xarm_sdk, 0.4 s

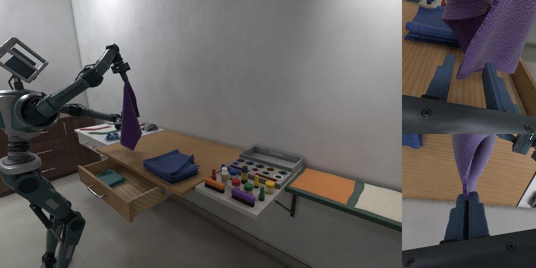R 548 -222 1337, 32 -2 -95, -29 95 -12, 3. L 560 -151 1001, -11 -97 -22, -99 11 0, 35. Base. Camera -189 -1526 1403, 71 64 -29, 66 -75 -1
right.set_servo_cartesian([547.6, -221.5, 1337.2, -173.0, 17.7, -161.0])
right.set_gripper_position(21)
left.set_servo_cartesian([559.8, -151.1, 1001.3, 179.3, -77.5, -95.9])
left.set_gripper_position(274)
base.move(0.0, 0.0, 0.0)

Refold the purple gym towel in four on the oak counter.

right.set_servo_cartesian([547.6, -221.7, 1337.5, -173.0, 17.7, -160.9])
right.set_gripper_position(11)
left.set_servo_cartesian([559.9, -150.7, 1001.3, 179.3, -77.5, -95.8])
left.set_gripper_position(181)
